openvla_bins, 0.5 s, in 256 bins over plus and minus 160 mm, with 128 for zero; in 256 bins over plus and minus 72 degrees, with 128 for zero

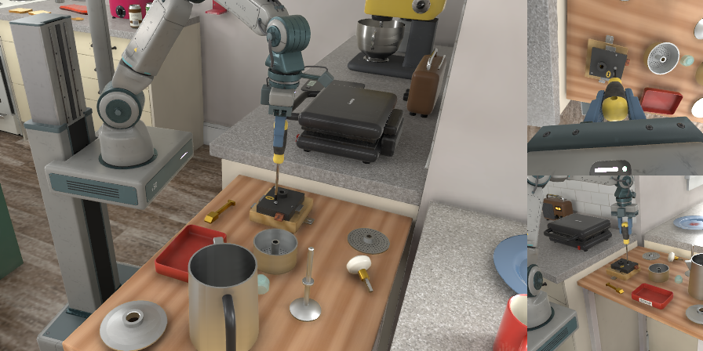R 35 -84 1025, -6 87 49, -12 48 -87, 31. Base. Camera 1493, 3 -87 -49

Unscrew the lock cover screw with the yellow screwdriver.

128 128 128 125 214 178 51 128 128 128
